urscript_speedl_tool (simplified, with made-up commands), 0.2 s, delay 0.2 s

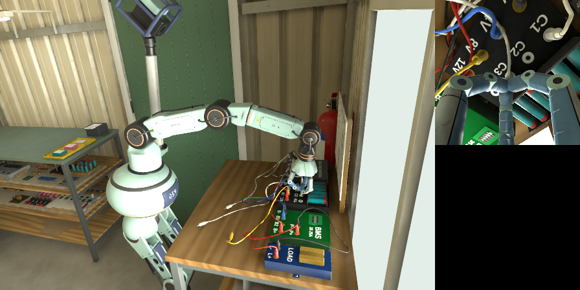R 275 652 1005, -10 99 9, 98 12 -15, 0, tips 0 -5 132, 8 4 130, -8 2 131. Base. Camera 711, -4 39 92, 100 9 0

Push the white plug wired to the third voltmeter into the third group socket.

speedl(in_tool([0.004, -0.003, -0.036, 0.00, 0.00, 0.00]), a=5)
rq_move(218)
set_thumb([0.000, -0.070, 0.014])
set_index([0.061, 0.033, 0.024])
set_middle([-0.066, 0.038, 0.024])
set_base([0.000, 0.000, 0.00])
